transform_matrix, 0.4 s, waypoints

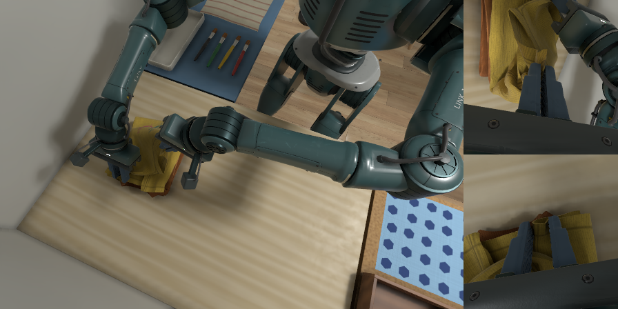R 693 -202 62, 40 11 -91, 33 -94 3, 20. L 564 -110 191, 28 -60 -75, 31 -68 66, 3. Base. Camera 631 146 684, -29 -25 -93, -68 74 1
right matrix: 0.853 0.331 0.403 0.693 0.313 -0.943 0.113 -0.202 0.417 0.029 -0.908 0.062; gripper: 0.020
left matrix: 0.909 0.310 0.279 0.564 0.417 -0.679 -0.604 -0.110 0.002 0.665 -0.747 0.191; gripper: 0.003
base: 0.000 0.000 0.000

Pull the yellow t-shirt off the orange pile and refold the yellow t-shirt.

right matrix: 0.854 0.331 0.401 0.695 0.309 -0.943 0.122 -0.205 0.419 0.020 -0.908 0.062; gripper: 0.012
left matrix: 0.909 0.311 0.278 0.564 0.417 -0.680 -0.603 -0.110 0.001 0.664 -0.748 0.191; gripper: 0.000
